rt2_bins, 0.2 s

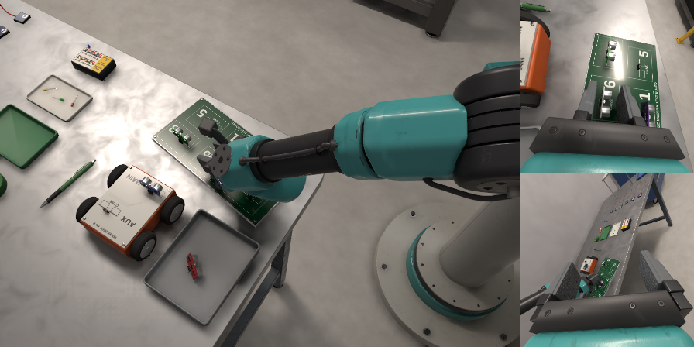R 548 -321 280, 98 6 -20, -7 -83 -56, 94. L 768 -19 48, 57 -59 -57, -72 -69 -1, 33. Camera 706 460 783, -3 -51 -86, -100 6 0

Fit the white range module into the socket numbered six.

0 128 128 128 128 128 128 0 128 128 128 128 128 128 164
